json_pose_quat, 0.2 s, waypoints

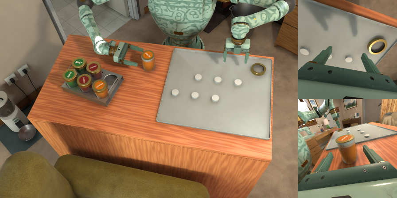R 490 -157 74, 5 99 -14, 100 -5 1, 93. L 438 343 83, 13 5 -99, -3 100 4, 92. Base. Camera 1493 250 1297, -51 -20 -84, -23 97 -9
{"right": {"position": [0.490, -0.157, 0.074], "rotation": [0.449, -0.545, -0.523, -0.477], "gripper": 0.093}, "left": {"position": [0.438, 0.343, 0.083], "rotation": [0.065, -0.014, 0.998, 0.023], "gripper": 0.092}, "base": [0.000, 0.000, 0.000]}

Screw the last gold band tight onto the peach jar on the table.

{"right": {"rotation": [0.449, -0.545, -0.523, -0.478]}, "left": {"position": [0.432, 0.395, 0.075], "rotation": [0.038, -0.234, 0.971, 0.014]}}
